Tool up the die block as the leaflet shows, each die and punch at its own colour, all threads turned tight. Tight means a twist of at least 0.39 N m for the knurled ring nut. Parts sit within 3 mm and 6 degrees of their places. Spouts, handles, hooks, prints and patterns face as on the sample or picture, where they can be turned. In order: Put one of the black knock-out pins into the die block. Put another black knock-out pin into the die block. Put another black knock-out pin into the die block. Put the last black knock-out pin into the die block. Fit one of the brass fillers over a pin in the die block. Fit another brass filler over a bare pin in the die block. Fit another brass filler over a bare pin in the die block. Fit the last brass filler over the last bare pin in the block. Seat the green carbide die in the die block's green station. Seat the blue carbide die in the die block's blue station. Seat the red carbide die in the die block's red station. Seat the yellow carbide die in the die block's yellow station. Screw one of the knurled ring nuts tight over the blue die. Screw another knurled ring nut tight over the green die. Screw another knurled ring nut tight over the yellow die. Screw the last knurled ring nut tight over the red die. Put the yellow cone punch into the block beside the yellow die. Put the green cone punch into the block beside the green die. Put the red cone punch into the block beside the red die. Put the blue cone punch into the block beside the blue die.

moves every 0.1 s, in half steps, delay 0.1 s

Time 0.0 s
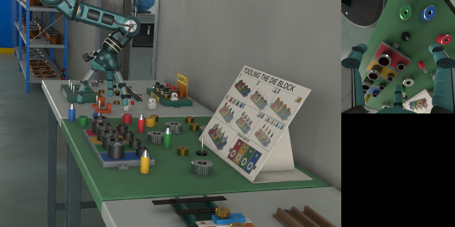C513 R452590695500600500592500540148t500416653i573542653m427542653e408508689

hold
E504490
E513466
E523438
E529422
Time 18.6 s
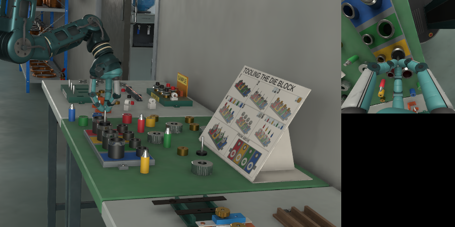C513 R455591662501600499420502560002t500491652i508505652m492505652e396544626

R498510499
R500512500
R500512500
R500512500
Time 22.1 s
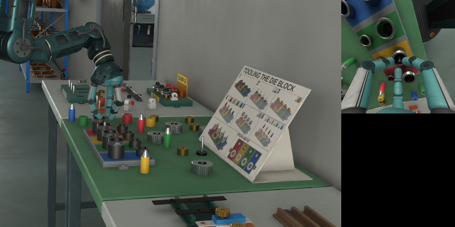C513 R457596662501600499420502560022t500481653i517510652m484509652e396544626

R585490495
R603496492
R607500491498502501500
R607502491
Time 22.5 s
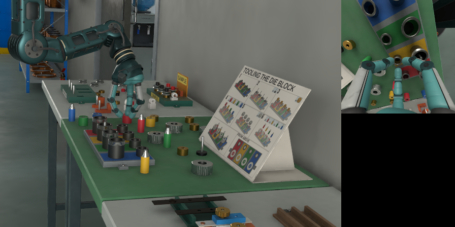C513 R475594661501600499420501561022t500481653i517510652m484509652e404545635

R606504488
R605508486
R605508486501500498500
R605508486502500501500
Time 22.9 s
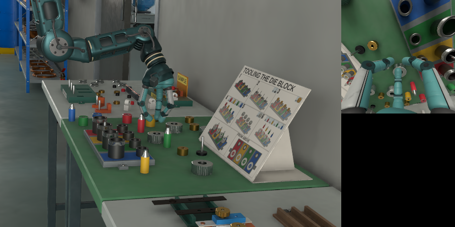C513 R497595658500600498421501561022t500481653i517510652m484509652e421544643

R605508484
R605508484501498498500
R603508483501498498500
R588506485502498499500
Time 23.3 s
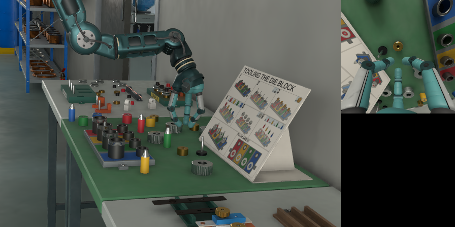C513 R519597655499600499420500560022t500481653i517510652m484509652e440538647

R564502488
R533502493
R513500498
hold
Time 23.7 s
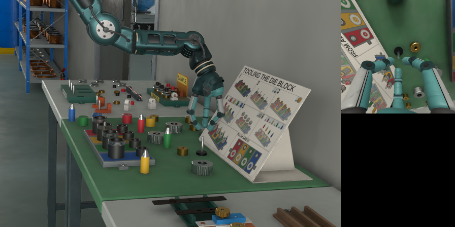C513 R531598653499600500420499560022t500481653i517510652m484509652e453531648

hold
hold
hold
R496510499
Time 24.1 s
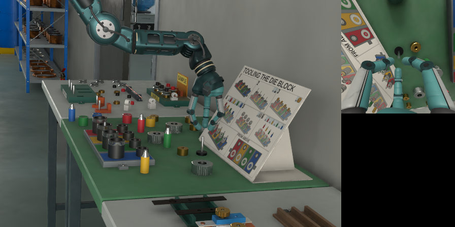C513 R531598653500600500420500560022t500481653i517510652m484509652e454530648

R492522498
R493534496
R497538497
R498532499
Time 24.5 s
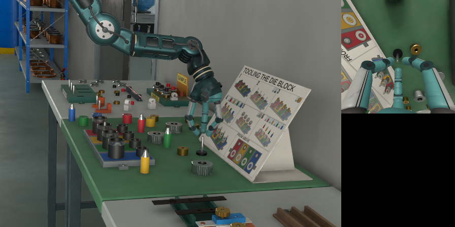C513 R530603652500600500420500560022t500481653i517510652m484509652e453531648

R500520500
R500510500
hold
hold
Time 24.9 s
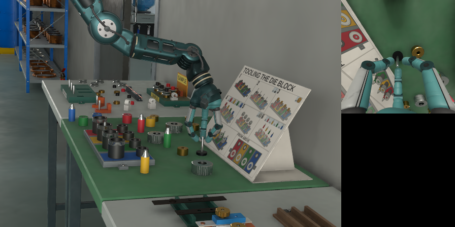C513 R530607652500600500420500560022t500481653i517510652m484509652e454530648

hold
Rt500505500i496498500m504497500
hold
Rt500505500i496497500m505497500
Rt500505500i496497500m505497500
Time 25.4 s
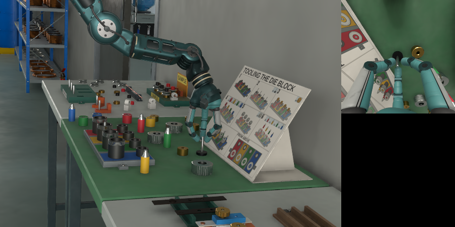C513 R530607652500600500420500560014t500485653i514508653m487508653e454530648

Rt500505500i496497500m505497500
Rt500505500i495497500m505497500
Rt500501500i495497500m501499500
Rt500502499i499499499m503499499
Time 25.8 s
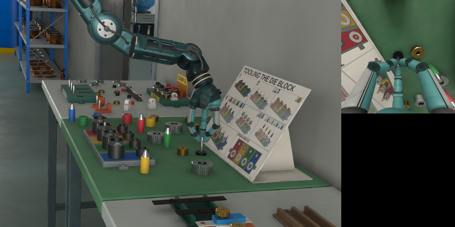C513 R530607652500600500420500560005t500490653i510506653m491505654e454530648

R500500500t500508496i492495495m510494494
Rt500512493i487493491m515491490
Ri487492491m515491490
Rt500511494
Rm514492491
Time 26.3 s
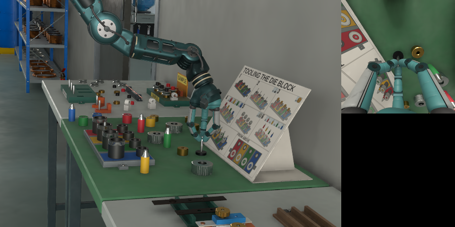C513 R530607652500600500420500560002t500491652i508505652m492505653e454530648

hold
hold
R500478500500502500500
R495454496500504500500
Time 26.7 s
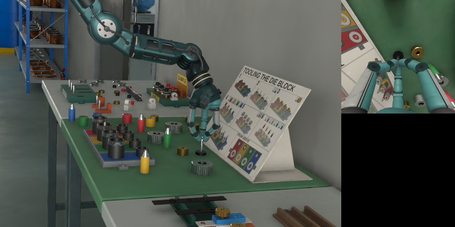C513 R530607652500600500420500560002t500491652i508505652m492505653e454530648

R473438486501512498500
R447434474501522498500m515491490
R425440465501528498500t500513493i485491490m517490489
R413448457500528500500t500514492i483490488m518489487
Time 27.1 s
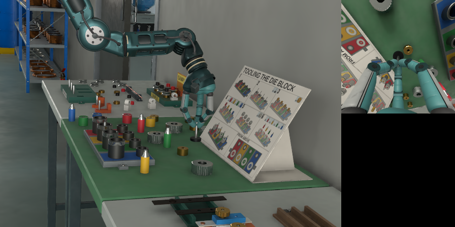C513 R523594649501600500427501569002t500491652i508505652m492504652e446535646

R408458453500528500500t500515492i482490488m519489487
R406464453500528500500
R404470452500528500500
R403474454500528500500
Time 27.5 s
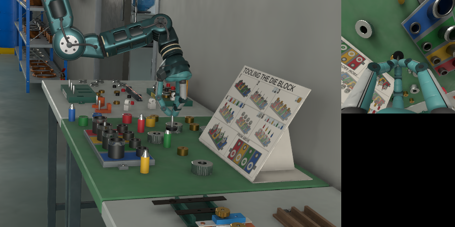C513 R504585639503600500442501582002t500491652i508505652m492504652e430542642

R401482453499528502500
R399490453499528502500
R399500453499528502500
R403508454498526501500
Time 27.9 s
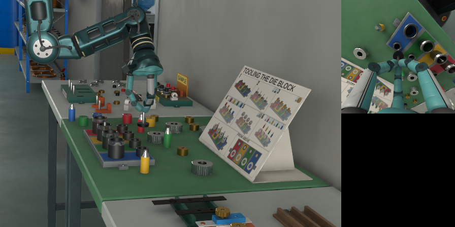C513 R483582630503600500460501591002t500491652i508505652m492504652e414545638

R423514464498522501500
R448520478500514500500
R472524487500508500500
R489524495
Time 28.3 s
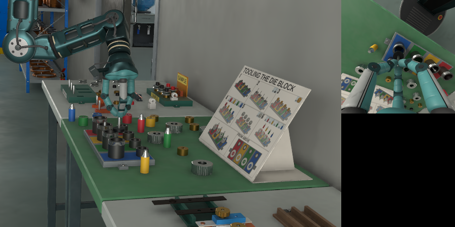C513 R468585623503600500472501596002t500491652i508505652m492504652e399545637

R498514499
R500506500499500502500
hold
hold
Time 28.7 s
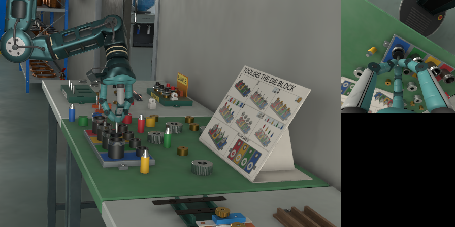C513 R468588623503600499473502596002t500491652i508505652m492504652e397545636

hold
R502504501
R501508502
R501510502
R500512500
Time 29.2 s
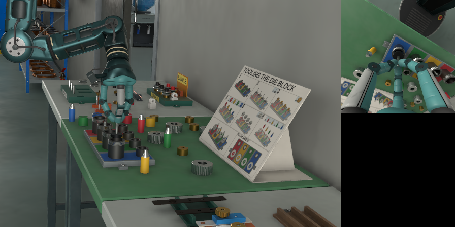C513 R468589623502600499473502596002t500491652i508505652m492504652e397545636

R500512500
R500512500
R500512500
R500512500
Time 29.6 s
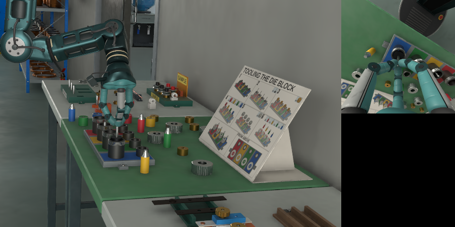C513 R468591623502600499473502596002t500491652i508505652m492504652e397545636

R500510500
R500510500
R500512500
R500512500
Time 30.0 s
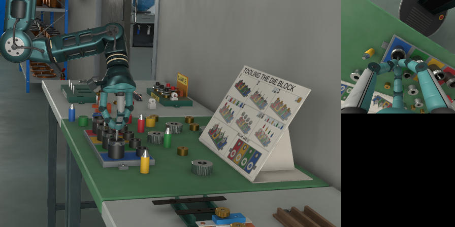C513 R468594623502600499473502596002t500491652i508505652m492504652e397545636

R500510500
R500510500
R498512499
R500512500
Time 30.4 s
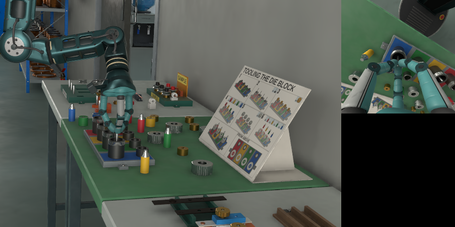C513 R468596623502600499473502596002t500491652i508505652m492504652e396545636

R500512500
R500510500
R500510500
R500510500
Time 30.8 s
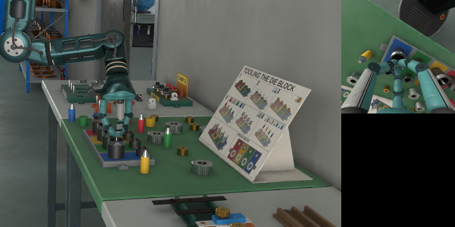C513 R468599623502600499473502596002t500491652i508505652m492504652e396545636

R500510500
hold
R500502500i483489488m518488487
Ri483489488m518488487
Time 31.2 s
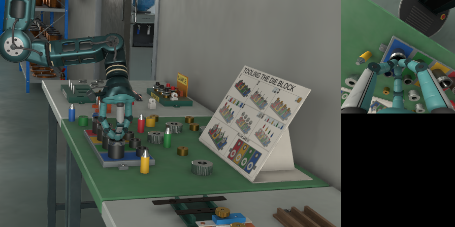C513 R468601623502600499473502596002t500491652i508505652m492504652e396545636

Ri483489488m518488487
Rt500510495i488493493m512492492
Rt500502499i497498499m503498499
R500498500t500499500i501500500m499500500
Rt500499500i501501500m499501500
